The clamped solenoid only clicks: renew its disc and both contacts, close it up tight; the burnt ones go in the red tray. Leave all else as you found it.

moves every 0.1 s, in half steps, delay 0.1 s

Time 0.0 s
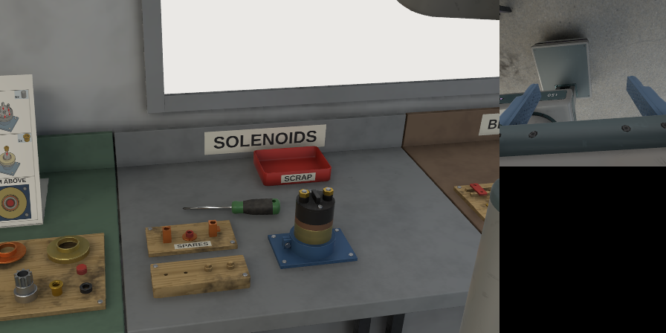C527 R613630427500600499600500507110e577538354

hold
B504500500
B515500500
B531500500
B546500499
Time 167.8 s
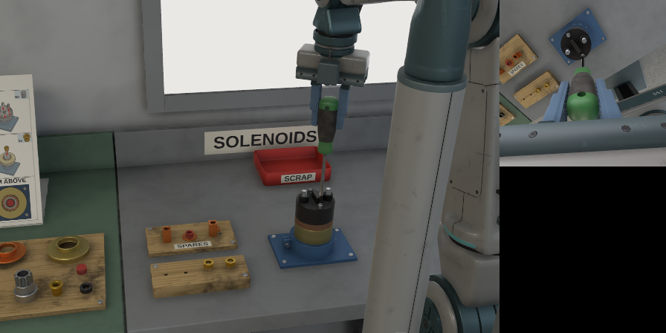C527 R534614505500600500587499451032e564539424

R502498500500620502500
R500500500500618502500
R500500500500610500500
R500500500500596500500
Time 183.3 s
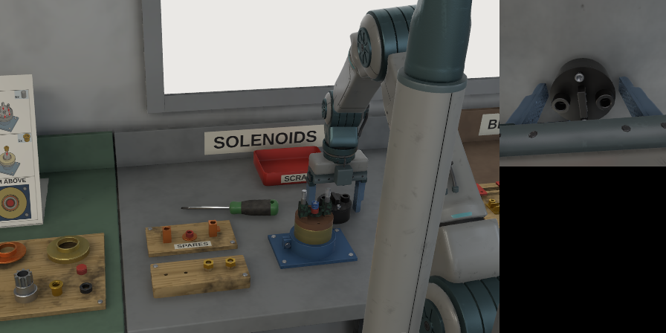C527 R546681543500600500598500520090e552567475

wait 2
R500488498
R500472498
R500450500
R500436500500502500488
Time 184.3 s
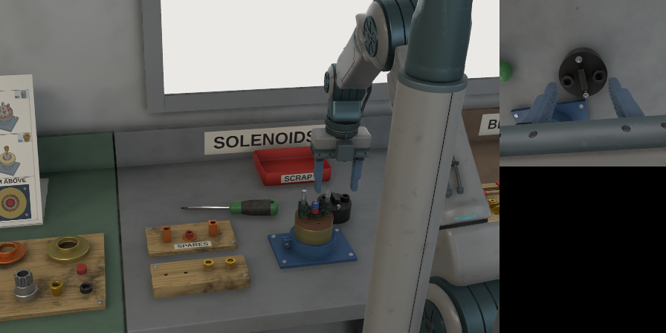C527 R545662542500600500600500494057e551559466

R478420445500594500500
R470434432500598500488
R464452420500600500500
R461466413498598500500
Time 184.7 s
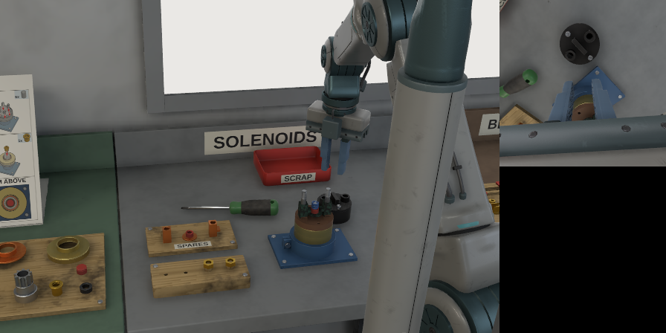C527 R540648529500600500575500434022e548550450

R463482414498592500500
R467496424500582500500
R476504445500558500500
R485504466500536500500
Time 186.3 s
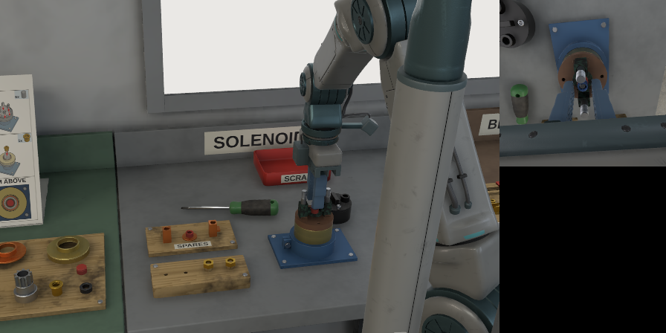C527 R532658512501600499520499402022e543548442

hold
R500502500
R500500500500500500494
hold
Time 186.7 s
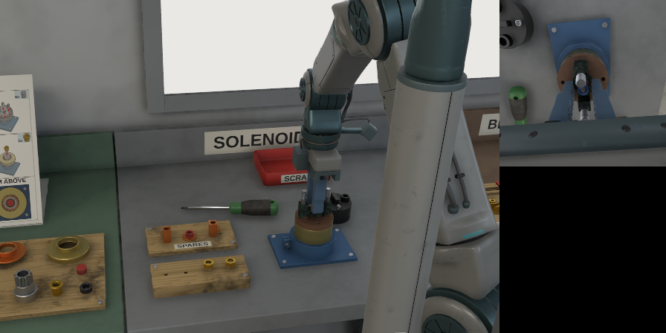C527 R532659512500600499520499402016e542548442

R500500500500500500494
hold
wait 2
R500488500500500500495
R500472500
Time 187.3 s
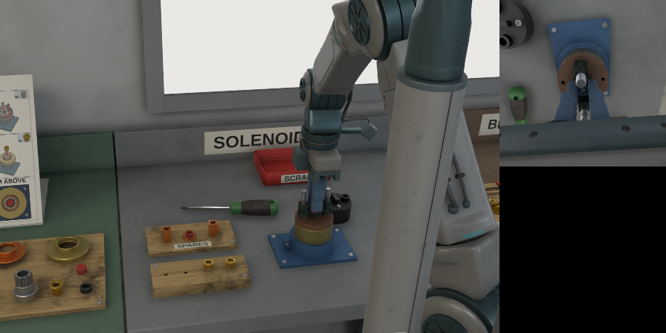C527 R532659512500600499520499402013e543548442

R500454500
R502444500
R500440500
R495444497
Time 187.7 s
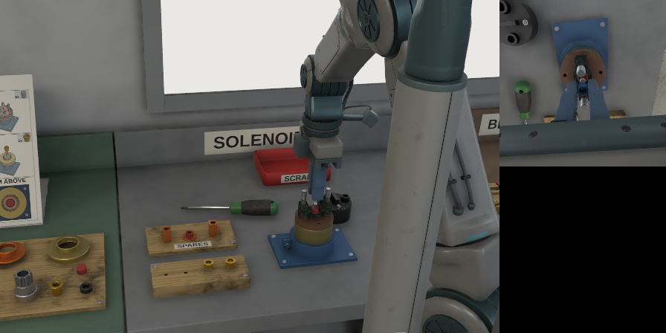C527 R532650512500600499520499402013e546545437

R476462487
R452482477
R426504466
R409516459
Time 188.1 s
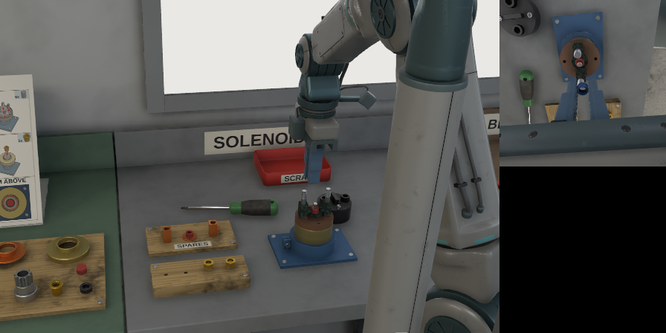C527 R524644508500600499520499402013e546544434

R400528454
R398534454500500502500
R401540456
R403542456
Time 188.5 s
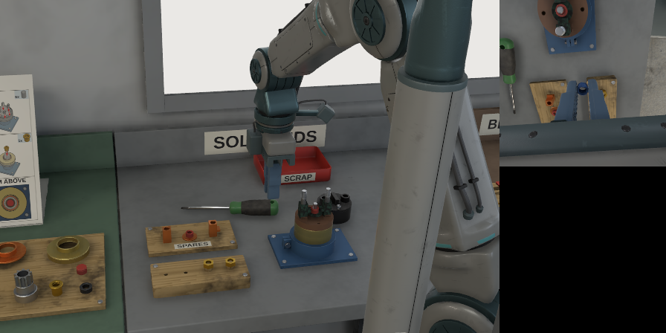C527 R504650499500600500520500402013e539546432

R404548455
R404550455
R407554459
R411558459
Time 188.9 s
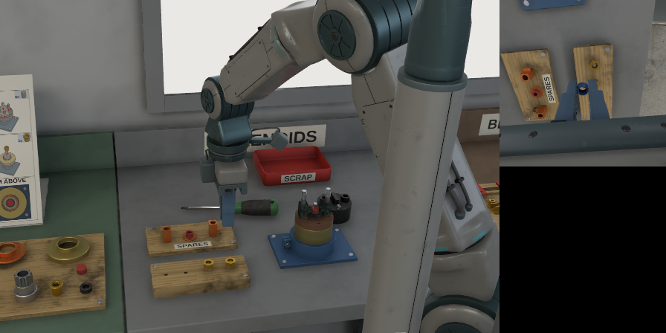C527 R485660490500600500520499402013e528551432

R420560463
R431558468
R452554479
R476550489
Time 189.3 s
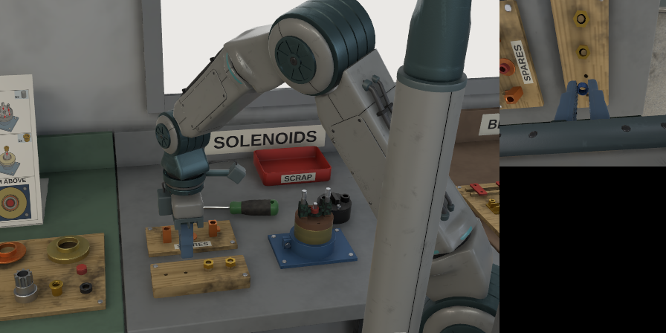C527 R472670484500600500520500402013e517558433

R493538497
R500524500
R500510500
hold
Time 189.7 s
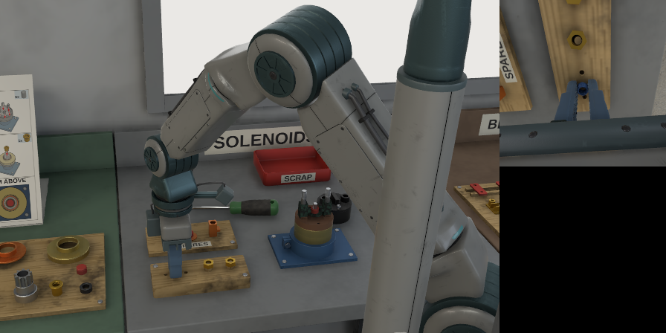C527 R470677483500600500520500402013e514560434

hold
R502502500500500500510
R502502500500500500509
hold
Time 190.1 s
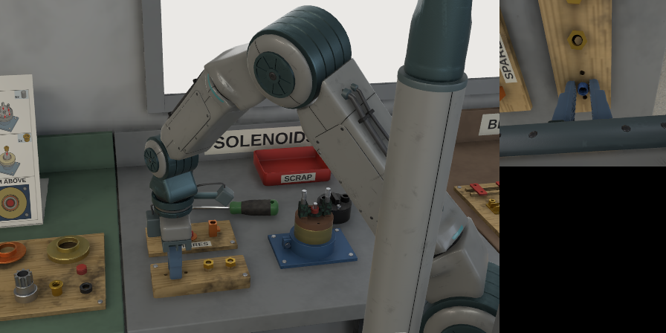C527 R470677483500600500520500402022e514560434

hold
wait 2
R502492500
R502476500
R507448503
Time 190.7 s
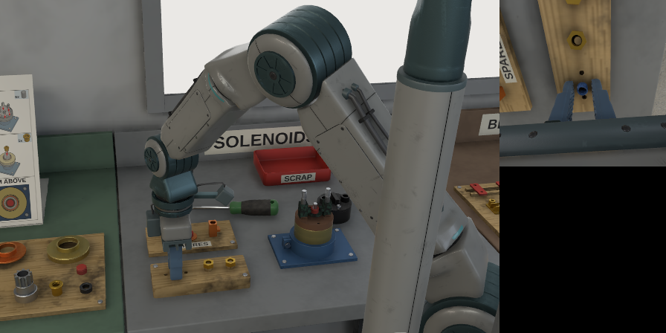C527 R470675483500600500520500402022e515559434

R513424506
R534414513
R554416522
R576428533
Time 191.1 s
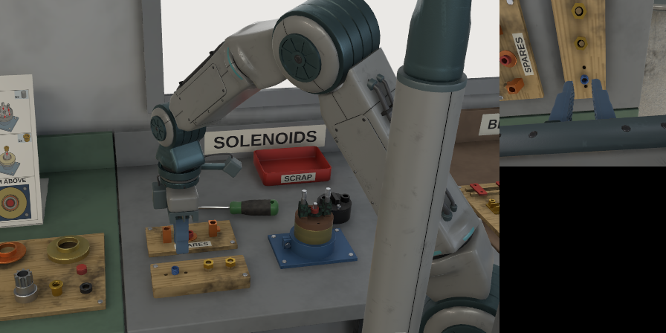C527 R478658487500600500520500402022e524552431

R586440538
R593454541
R597464542
R599472544e540484500
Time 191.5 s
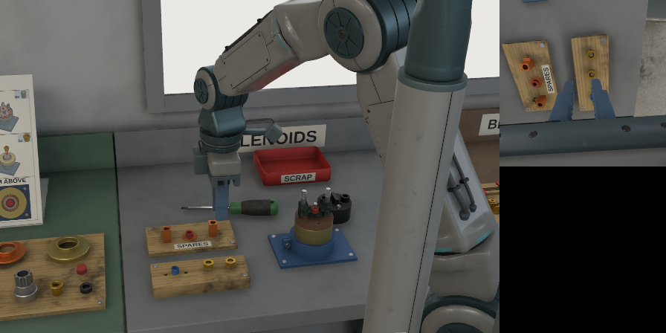C527 R496649495500600500520500402022e536546431

R599478544500500498503
R599482542
R601488544
R604492545
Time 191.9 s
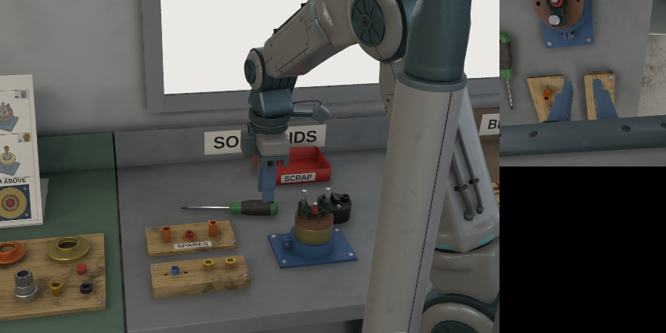C527 R514646502500600500520500402025e543544431

R601498544
R593502541
R582506536
R558506526
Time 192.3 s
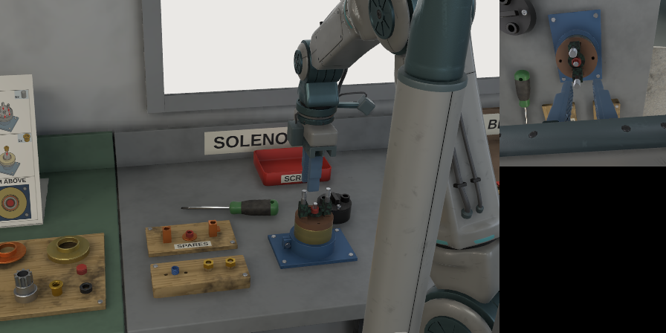C527 R533646510500600499520499402025e547544435

R537506517
R517502508
R509500505
R502500502
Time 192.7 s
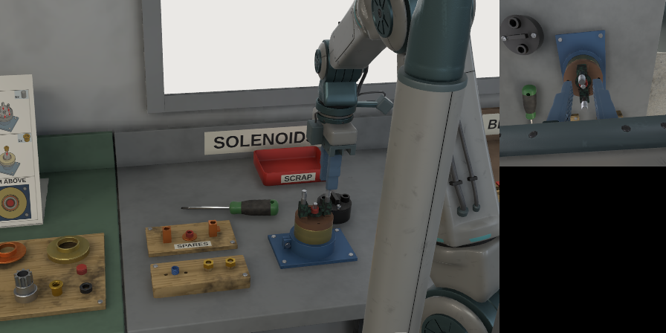C527 R538647513500600499520499402025e548545437

hold
hold
R498510500
R498522500
R500534500
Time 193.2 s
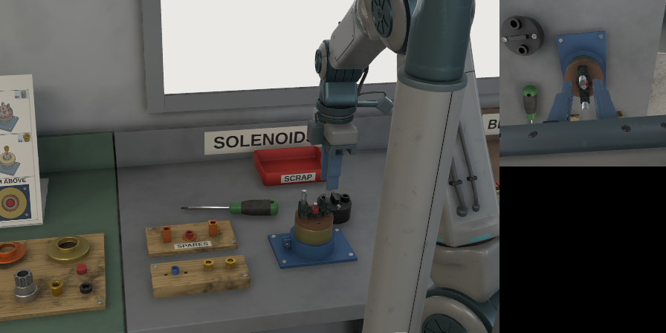C527 R538648513500600499520499402025e547545438

R500538500
R500542500
R500540500
R500536500
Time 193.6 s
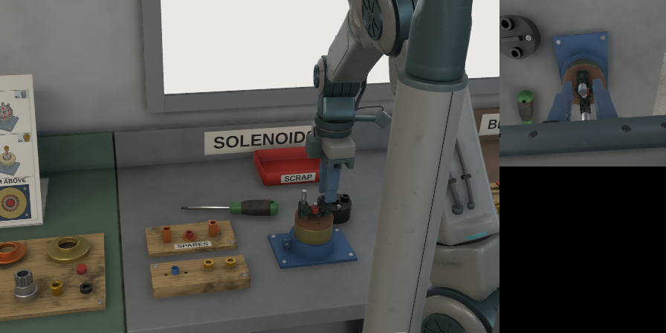C527 R538656513500600499520499402025e545547442

R500528498
R500516500
hold
hold
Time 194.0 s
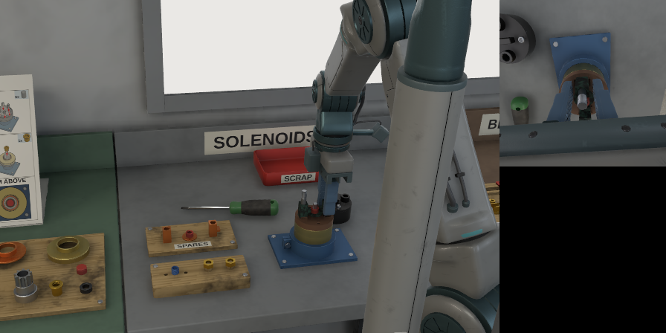C527 R538660513500600499520499402025e544548444

R500500500500500500475
hold
hold
hold
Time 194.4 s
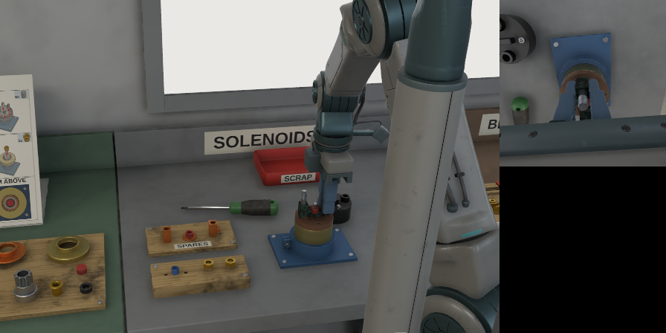C527 R538660513500600499520499402015e544548444

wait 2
R500488500
R500472500
R502454500
R502442498
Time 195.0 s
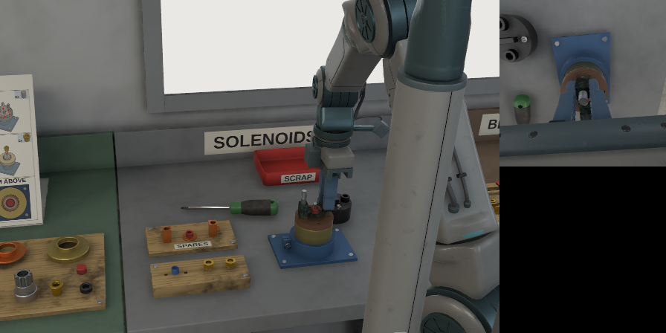C527 R538656513500600499520499402015e545547441

R500438498
R500436500
R501442504500500500500
R498450512
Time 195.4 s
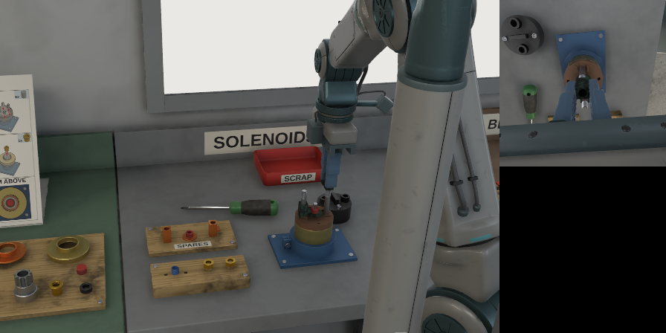C527 R538643513500600500520500402015e549544436

R493470537502500500500
R490490566
R485510593504500501500
R483520608
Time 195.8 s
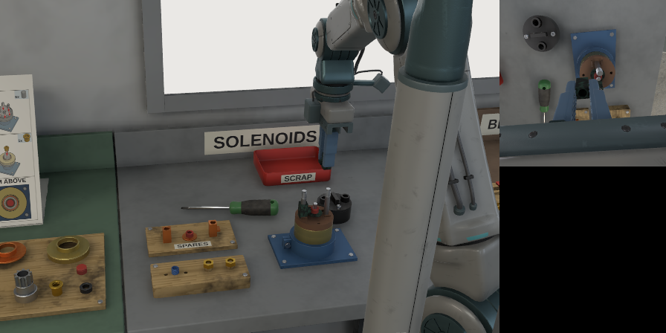C527 R536640524500600501520501402015e545548443

R484528612506500501500
R484532612506500501500e464564586
R484536610507500503500
R484540610507500503500
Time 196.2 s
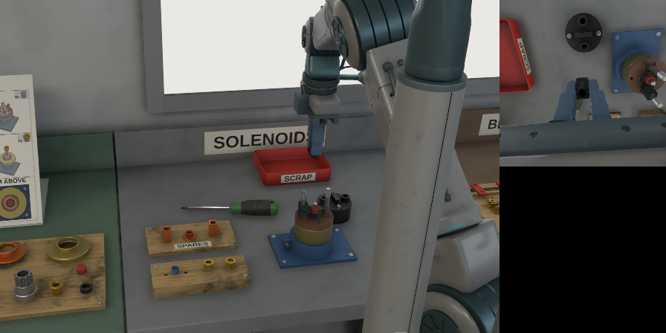C527 R532647549499600504520504402015e539560461

R484544610
R483548606506500501500
R483550604506500501500
R485552601506500501500
